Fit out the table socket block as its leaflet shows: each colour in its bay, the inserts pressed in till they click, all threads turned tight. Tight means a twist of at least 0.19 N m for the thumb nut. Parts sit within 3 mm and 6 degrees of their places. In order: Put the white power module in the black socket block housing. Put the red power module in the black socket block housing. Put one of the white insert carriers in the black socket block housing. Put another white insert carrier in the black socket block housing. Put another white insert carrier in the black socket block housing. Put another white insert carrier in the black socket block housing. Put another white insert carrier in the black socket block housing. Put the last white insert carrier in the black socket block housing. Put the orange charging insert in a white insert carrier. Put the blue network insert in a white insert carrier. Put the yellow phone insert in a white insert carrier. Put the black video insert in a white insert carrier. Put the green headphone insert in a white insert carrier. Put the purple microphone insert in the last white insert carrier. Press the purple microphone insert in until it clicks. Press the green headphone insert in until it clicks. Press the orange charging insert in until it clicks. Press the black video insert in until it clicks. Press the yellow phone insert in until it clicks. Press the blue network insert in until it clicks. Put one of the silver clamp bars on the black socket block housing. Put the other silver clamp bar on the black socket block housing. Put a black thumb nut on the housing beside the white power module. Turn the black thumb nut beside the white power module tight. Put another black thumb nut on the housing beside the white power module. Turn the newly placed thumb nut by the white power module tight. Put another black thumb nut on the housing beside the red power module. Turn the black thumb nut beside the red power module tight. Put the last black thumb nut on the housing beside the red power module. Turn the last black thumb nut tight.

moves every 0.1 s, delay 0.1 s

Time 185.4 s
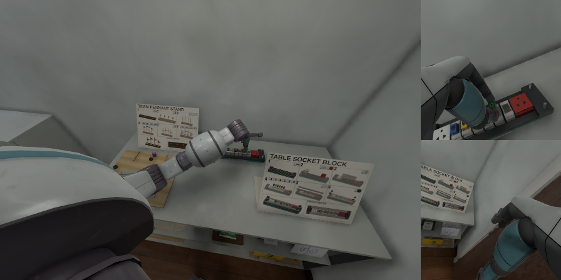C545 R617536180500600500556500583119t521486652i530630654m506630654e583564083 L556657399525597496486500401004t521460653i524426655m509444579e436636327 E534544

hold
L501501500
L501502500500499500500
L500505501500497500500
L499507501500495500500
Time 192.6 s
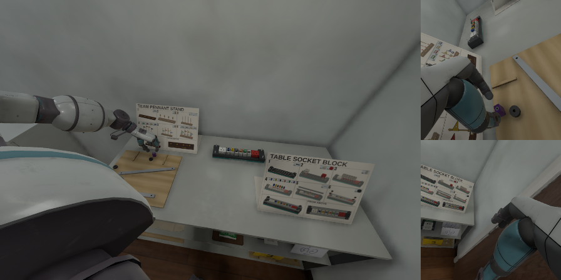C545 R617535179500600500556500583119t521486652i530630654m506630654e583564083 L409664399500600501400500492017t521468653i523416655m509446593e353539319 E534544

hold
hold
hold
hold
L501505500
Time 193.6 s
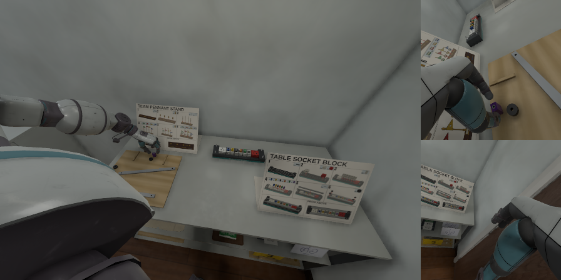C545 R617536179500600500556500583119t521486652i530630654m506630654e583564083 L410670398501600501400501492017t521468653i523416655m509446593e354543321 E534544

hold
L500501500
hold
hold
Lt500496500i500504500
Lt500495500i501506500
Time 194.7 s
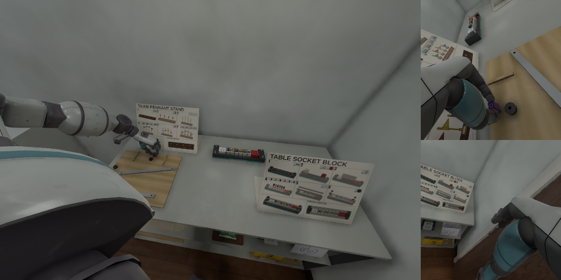C545 R617536179500600500556500583119t521486652i530630654m506630654e583564083 L410671399501600501400501492006t521462654i524425656m509446593e354544321 E534544

Lt500493498i501507497m500500498
Lt501488496i502512495m500501496
Lt501486496i502513496
L500494500m500500496
L500483500m500500496
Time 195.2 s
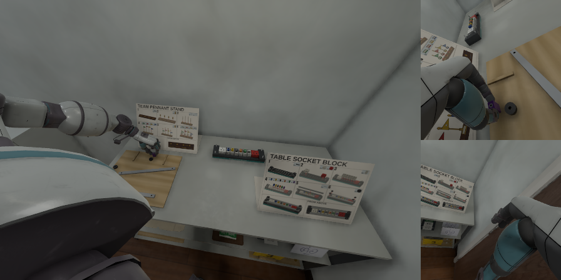C545 R617536179500600500556500583119t521486652i530630654m506630654e583564083 L410671398500600501400501492004t521460653i524426655m509446588e354544321 E534544

L504468502500499500500t502487497i502513496m500500496
L513456505500497500500m500500496
L524450511500494500500
L536453516499491500500m500500496
L545458520499489500500
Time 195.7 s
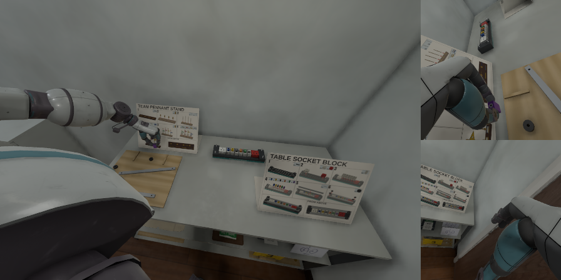C544 R617536179500600500556500583119t521486652i530630654m506630654e583564083 L420648403500600501401500483004t521460653i524426655m509446583e351536317 E534544

L549463522500488500500t503487496m500499497
L551465521500487499500
L552465520500487499500
L552464518500487500500
L553464516500487500500
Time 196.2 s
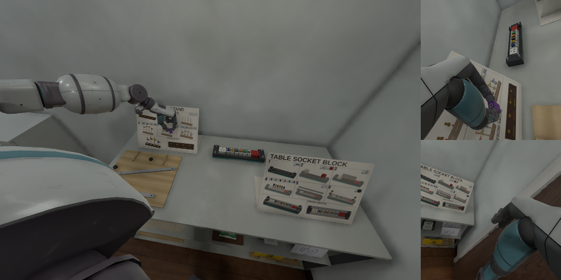C545 R617536179500600500556500583119t521486652i530630654m506630654e583564083 L447628414500600500408500460004t521460653i524426655m509445580e355541322 E534544

L553465514501487499500
L554465513501486499500
L556473510500486500500e522520525
L559486507500485500500
L563501504501484500500
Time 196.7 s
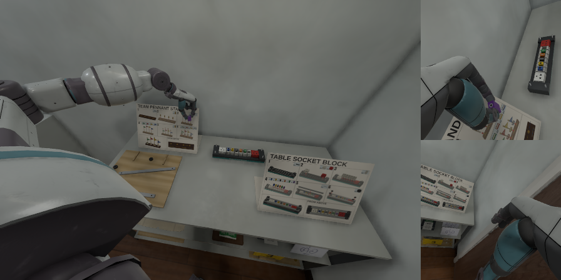C545 R617536179500600500556500583119t521486652i530630654m506630654e583564083 L473613420500600500420500441004t521460653i524426655m509445580e363549332 E534544

L562518500501485500500
L560528496501485500500
L558531493500485500500
L558532489501486500500
L557532485501486501500
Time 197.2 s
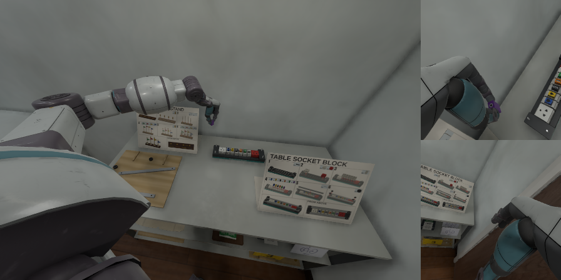C545 R617536179500600500556500583119t521486652i530630654m506630654e583564083 L510625418501600500442501418004t521460653i524426655m509445580e388569350 E534544

L557532482501486501500e549532519
L556532480501486501500e552531516
L556532478500486501500e554533513
L555532476500487501500e557534509
L552531476500487501500e557533505
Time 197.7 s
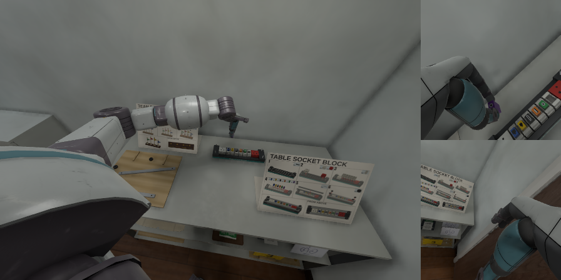C545 R617536179500600500556500583119t521486652i530630654m506630654e583564083 L540641408501600500466500406004t521460653i524426655m509445580e417587358 E534544

L549529477501488500500e555529502
L543528478501489501500e549525499
L534524482500491501500
L524518487500494501500
L513516491
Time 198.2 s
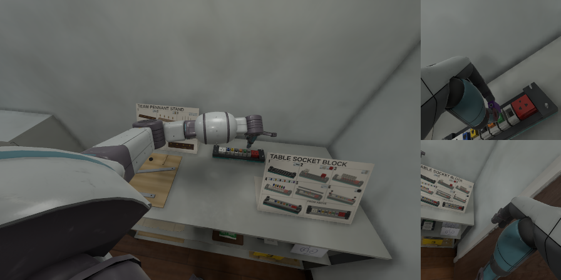C545 R617536179500600500556500583119t521486652i530630654m506630654e583564083 L561653399501600500484500401004t521460653i524426655m509445580e441599358 E534544

L506511496500499500500
hold
L500501499
hold
hold
L500504501501498500500
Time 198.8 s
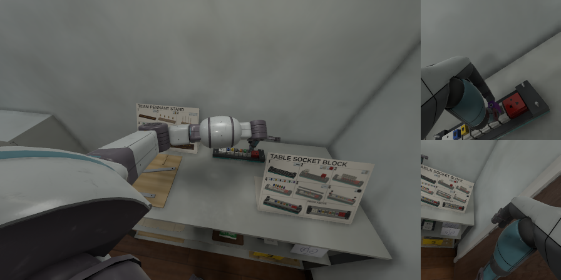C545 R617536179500600500556500583119t521486652i530630654m506630654e583564083 L563656398501600500485500401004t521460653i524426655m509445580e443601357 E534544

L500508502502496500500
L499510501501496500500
L499509501
L499509501501499500500
L500509500
